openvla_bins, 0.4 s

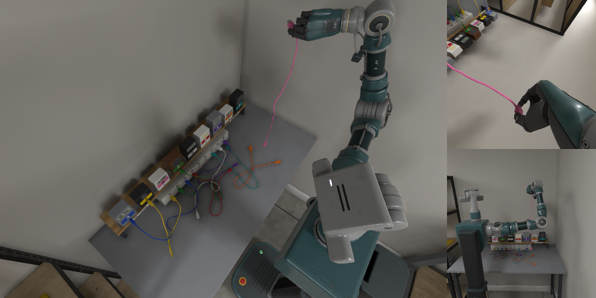R 228 -382 713, -50 -47 73, -85 43 -30, 5, tips 14 33 124, 16 62 125, 7 45 63, -10 43 56, -22 42 51. Base. Camera 1119, 0 -55 -83

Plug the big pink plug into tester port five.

128 128 128 128 128 128 0 128 128 128 128 128 128 128 128 128 128 128 128 128 128 128 128 128 128
